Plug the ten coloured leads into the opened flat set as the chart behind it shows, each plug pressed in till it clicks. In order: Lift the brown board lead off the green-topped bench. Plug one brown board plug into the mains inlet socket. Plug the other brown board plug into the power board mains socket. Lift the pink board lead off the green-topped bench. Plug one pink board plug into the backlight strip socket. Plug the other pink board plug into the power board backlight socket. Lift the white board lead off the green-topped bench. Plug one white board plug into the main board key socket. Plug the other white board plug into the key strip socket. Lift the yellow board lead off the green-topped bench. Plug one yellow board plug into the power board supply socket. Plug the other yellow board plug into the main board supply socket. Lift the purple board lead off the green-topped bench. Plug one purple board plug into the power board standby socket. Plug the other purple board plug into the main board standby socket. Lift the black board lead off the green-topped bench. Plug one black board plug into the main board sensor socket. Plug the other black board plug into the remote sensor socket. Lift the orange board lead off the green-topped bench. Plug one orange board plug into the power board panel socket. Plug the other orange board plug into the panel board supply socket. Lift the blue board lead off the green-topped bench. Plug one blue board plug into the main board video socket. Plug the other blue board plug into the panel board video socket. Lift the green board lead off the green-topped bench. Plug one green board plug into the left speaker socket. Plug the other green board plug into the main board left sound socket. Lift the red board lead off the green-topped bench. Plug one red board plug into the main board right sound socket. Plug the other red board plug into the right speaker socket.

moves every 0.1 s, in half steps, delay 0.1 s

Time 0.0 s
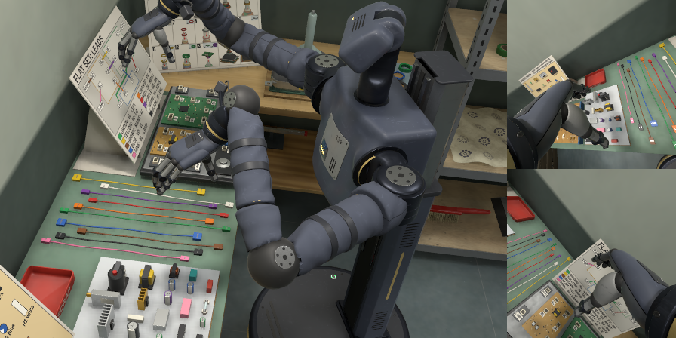C541 R444696580500600500403500477096t515488623i521606624m504606625r487607622l472604602e496703637 L477710485500600500597500523096t515512623i521394624m504394625r487393622l472396602e520701423

hold
R500496500 L500496500
R500488500e500488500 L500488500e500488500
R500476500e501476501 L500476500e500476500
R501464499e500466500 L501464501e500464500
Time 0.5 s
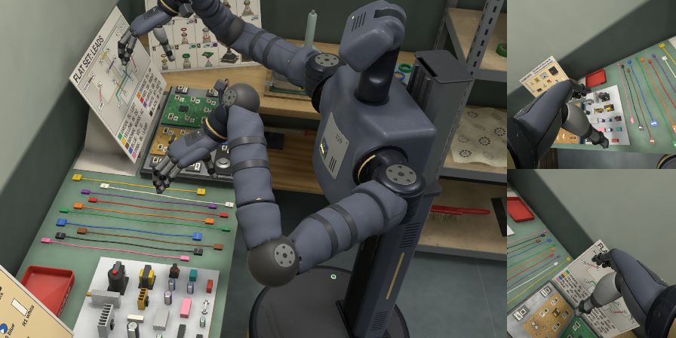C541 R444693580500600500403500477096t515488623i521606624m504606625r487607622l472604602e496700637 L476707485500600500597500523096t515512623i521394624m504394625r487393622l472396602e520699423

R503454500e496460496 L503454500e499460501
R500452500e497456497 L500452500e499456501
R500454500e500454500 L500454500e500456500
R500464500e501464501 L500464500e500464500
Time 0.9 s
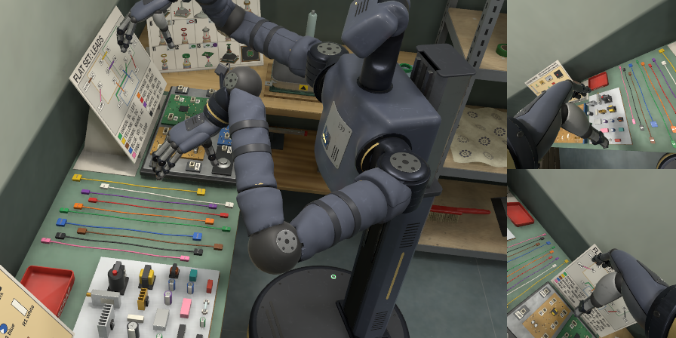C541 R444683580500600500403500477096t515488623i521606624m504606625r487607622l472604602e496690636 L477697485500600500597500523096t515512623i521394624m504394625r487393622l472396602e520689424

R500468500e500470500 L500468500e500468497
R500464500e500464500 L500464500e500464500
R501462499e500460500 L500462500e500462500
R501464499e500464500 L501464499e500464500
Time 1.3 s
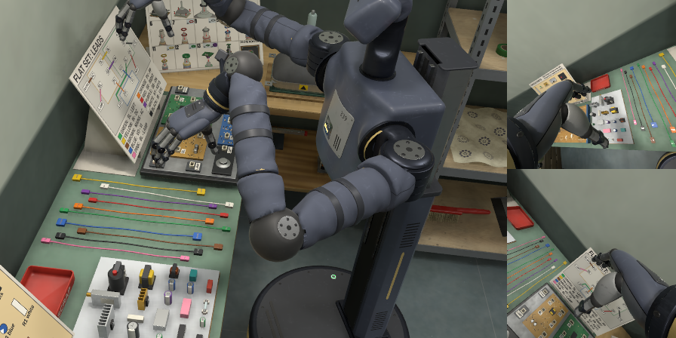C541 R444675580500600500403500477096t515488623i521606624m504606625r487607622l472604602e496683636 L476689485500600500597500523096t515512623i521394624m504394625r487393622l472396602e520681424

R500458500e500460500 L501458499e500460500
R500456500e500456500 L500456500e500458500
R500460500e500462500 L500462500e500462500
R500466500e500466500 L500466500e500464500
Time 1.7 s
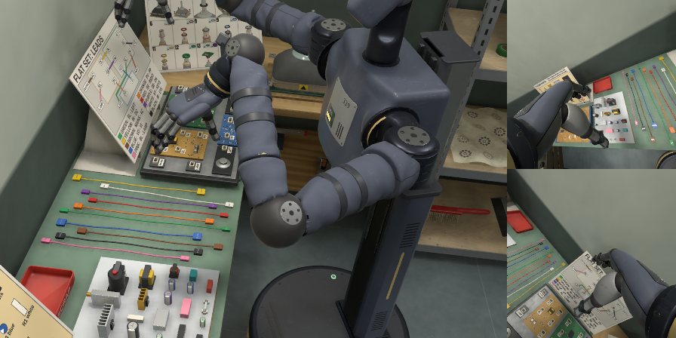C541 R444666580500600500403500477096t515488623i521606624m504606625r487607622l472604602e496674636 L477680485500600500597500523096t515512623i521394624m504394625r487393622l472396602e520673424

R500460500e500460500 L500460500e500460500
R500456500e501454501 L500456500e500456500
R503456500e500456500 L501456499e500456500
R503458500e501458501 L501458499e501456499
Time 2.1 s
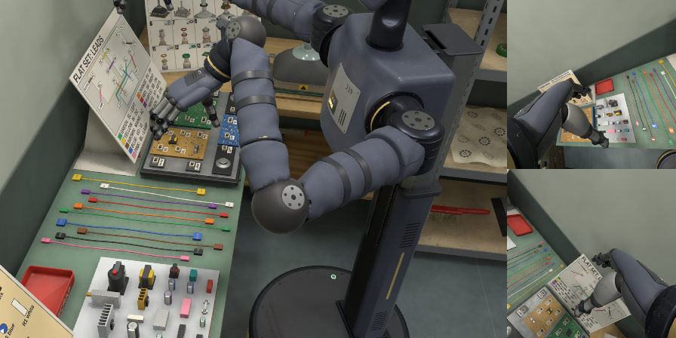C541 R444657581500600500403500477096t515488623i521606624m504606625r487607622l472604602e496665636 L477671485500600500597500523096t515512623i521394624m504394625r487393622l472396602e520664424

R500466500e503462503 L500466500e502462496
R500476500e504472504 L500478500e501472499
Re503486503 L500490500e500488500
hold
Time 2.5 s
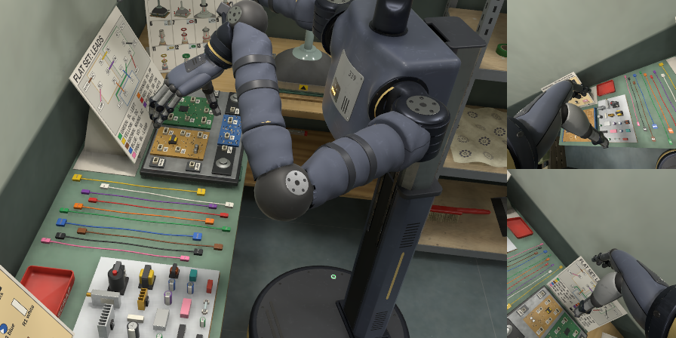C541 R445652580500600500403500477096t515488623i521606624m504606625r487607622l472604602e496659637 L477666485500600500597500523096t515512623i521394624m504394625r487393622l472396602e520658423

hold
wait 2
R500498500
Li499500500m500504500
Li498500500m500524497r500516501l500505502
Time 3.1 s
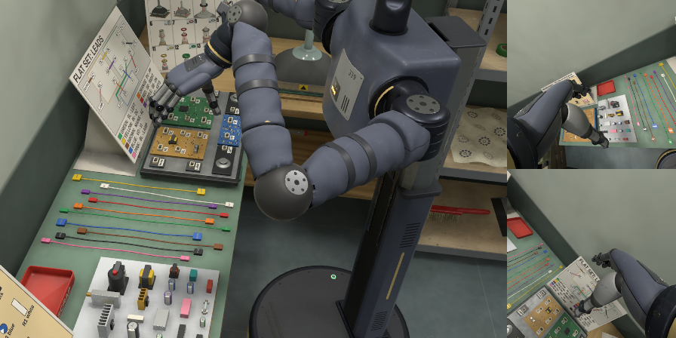C541 R445652581500600500403500477096t515488623i521606624m504606625r487607622l472604602e496659637 L477666485500600500597500523096t515512623i521394624m504394625r487393622l472396602e520658423

Li496500500m501550480r500544493l502529507
Li495500500m502553456r502561465l506557491
Lm502532458r503546448l507557463
Lm501511476r502517459l504530455
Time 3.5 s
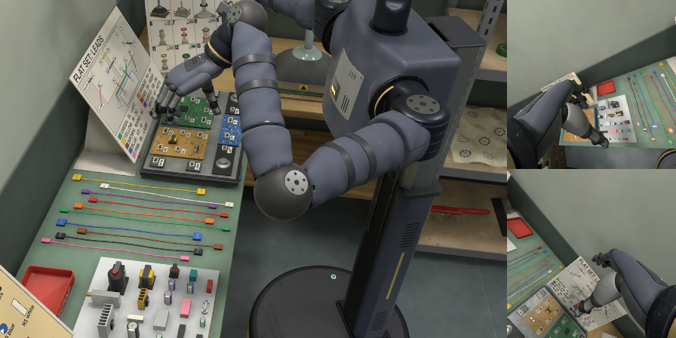C541 R444652581500600500403500477096t515488623i521606624m504606625r487607622l472604602e496659637 L477666485500600500597500523074t515512623i516395624m505452592r489452599l476445602e520658423

Lm500502493r501503483l500506469
Lm500501495r500500497l500500491
Lr500500496l501500496
Ri499500500m500496500
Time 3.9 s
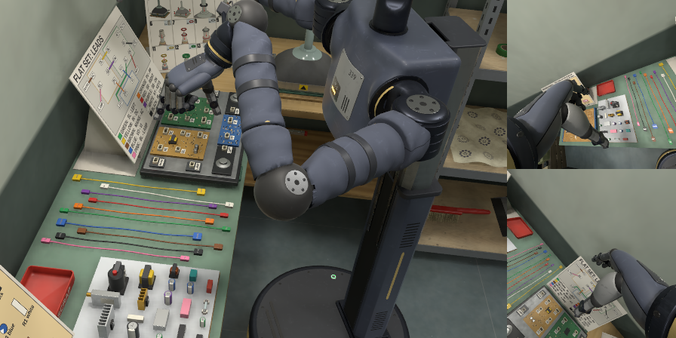C541 R444652581500600500403500477096t515488623i521606624m504606625r487607622l472604602e496659637 L477666485500600500597500523071t515512623i515396624m506456576r490460570l478462562e520658423

Ri497500500m500476497r500484501l500495502 Lr500500498
Ri496500500m501450480r500456492l502471507 Lr500500499
Ri495500500m502447456r502439465l506443491
Rm502468458r503455448l507443463
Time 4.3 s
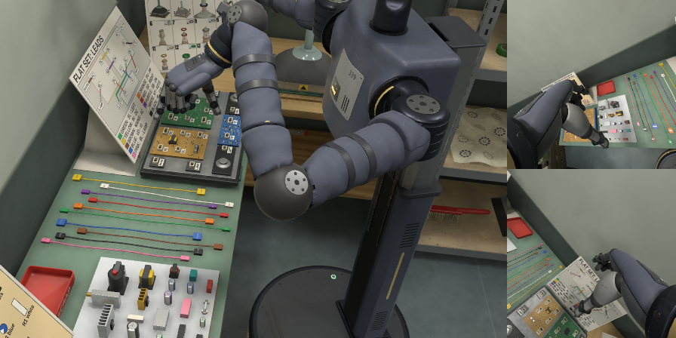C541 R444652581500600500403500477082t515488623i518605624m505564613r487572618l473583609e496659637 L477666485500600500597500523071t515512623i515396624m506456575r490460567l479461560e520658423

Rm501489476l504470455
Rm500498493l500494469
Rm500499495l500500491
Rr500500496l501500496
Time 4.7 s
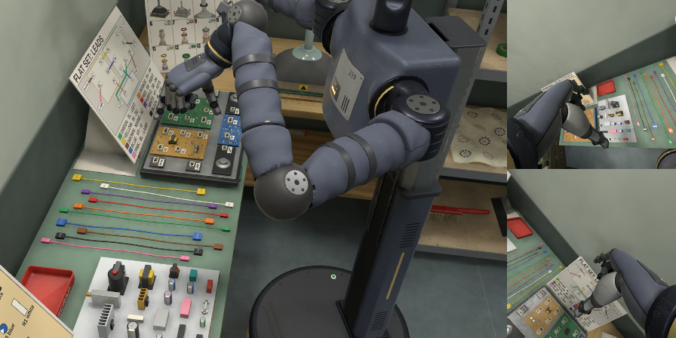C541 R444652581500600500403500477072t515488623i515605624m506544578r490540570l478539563e496659637 L477666485500600500597500523071t515512623i515396624m506456575r490460567l479461560e520658423

hold
Rr500500498 L499498501
Rr500500499 L493498504501502504500
L487496504501506507500
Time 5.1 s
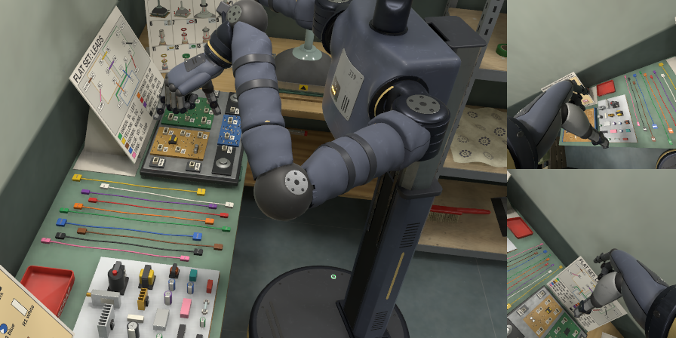C541 R444652581500600500403500477072t515488623i515605624m506544575r490540567l479539560e496659637 L476666485499600500597501523071t515512623i515396624m506456575r490460567l479461560e520658423

L483494505501506510500e505498493
L477492507499508514500e506492492
L473488508499510517500e506492492
L467484508500512521500e508496491
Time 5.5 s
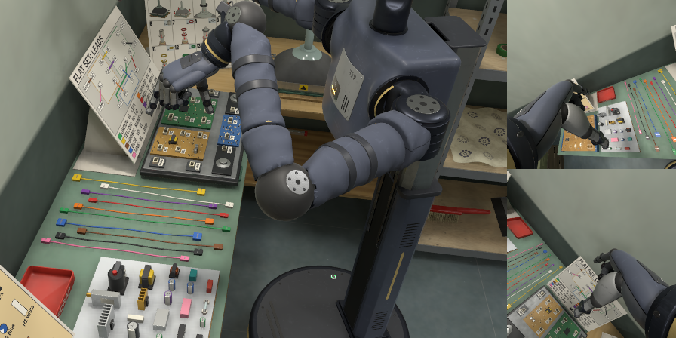C541 R444652580500600500403500477072t515488623i515605624m506544575r490540566l479539560e496659637 L471664487491600500598509517071t515512623i515396624m506456575r490460567l479461560e521657422

L463482509499516525500e509498489
L461480511497518527500e509498489
L460474512494520529500e509496489
L457470512492522534500e512494486
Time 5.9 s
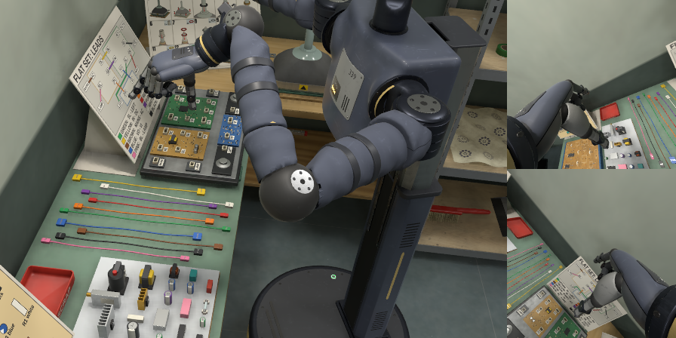C541 R444652580500600500403500477072t515488623i515605624m506544575r490540566l479539560e496659637 L462660489473596501596527505071t515512623i515396624m506456575r490460567l479461560e523656420

L457464512489524539500e514496485
L461458513486526542500e514498485
L465456515482528543500e515496484
L467454517479528546500e517494482
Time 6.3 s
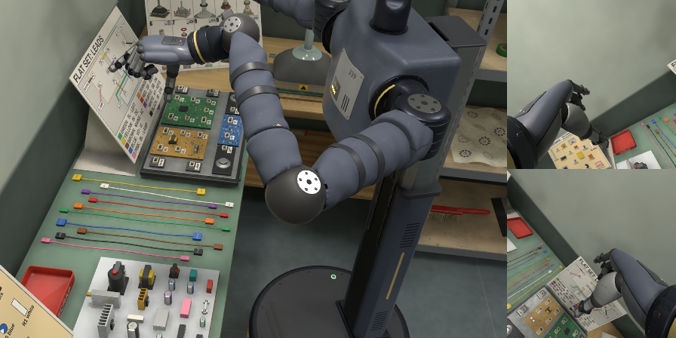C541 R444652581500600500403500477072t515488623i515605624m506544575r490540566l479539560e497659637 L452651492447584500583553484071t515512623i515396624m506456575r490460567l479461560e526654417

L472452520473530548500e517494482
L482452522469532549500e516494485
L491452526465534550500e520496480
L500458527462536553500e519500483
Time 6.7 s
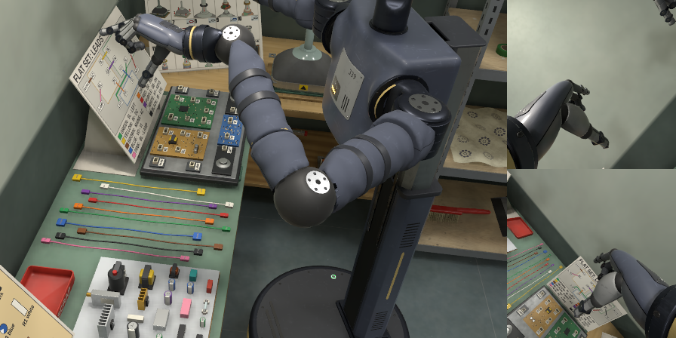C541 R444652581500600500403500477072t515488623i515605624m506544575r490540566l479539560e496659637 L446640497420560499554571454071t515512623i515396624m506456575r490460567l479461560e529652414

L508464530457536554500e521498481
L519474534453536555500e519496485
L529484538450538555500e519494485
L543494548448540552500e518490487
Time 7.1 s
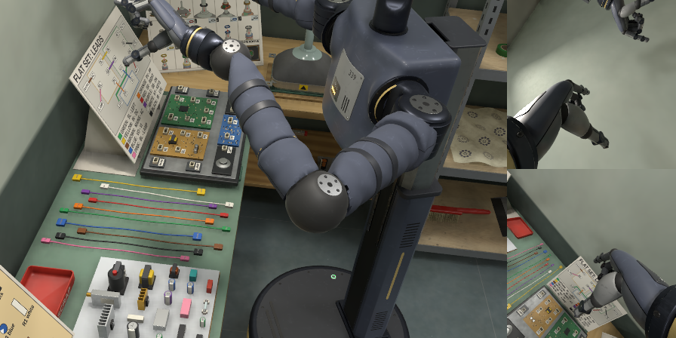C541 R444652580500600500403500477072t515488623i515605624m506544575r490540566l479539560e496659637 L448631504403524509508562422071t515512623i515396624m506456575r490460567l479461560e533651410

L558506558446544551500e515486489
L568520560445548549500e515482489
L574540552442550546500e515480492
L576558542441550545500e515480492
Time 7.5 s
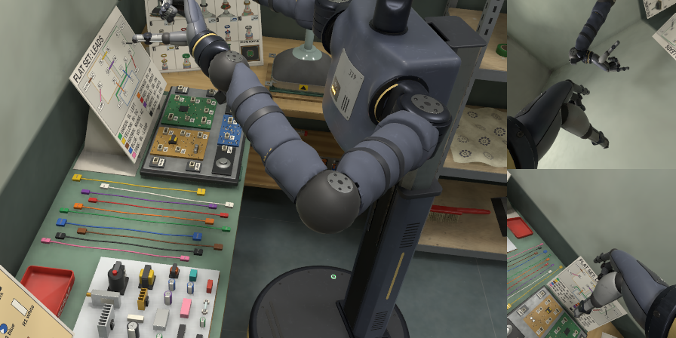C541 R444652581500600500403500477072t515488623i515605624m506544575r490540566l479539560e497659637 L461633517407496538462520409071t515512623i515396624m506456575r490460567l479461560e536648408

L576576528437550540500e513482494
L576588513437550538500e515482492
L571600495436550533500e513478496
L569608478433550530500e513478496
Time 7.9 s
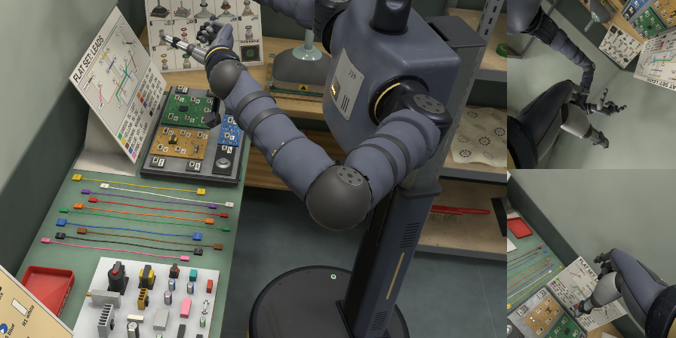C541 R444652580500600500403500477072t515488623i515605624m506544575r490540566l479539560e496659637 L479651523430496571434465433071t515512623i515396624m506456575r490460567l479461560e540644407

L566616463430550530500e510480499
L562620447429552529500e507484499
L553616431428550524500e506484500
L544604415429548520500e506486500
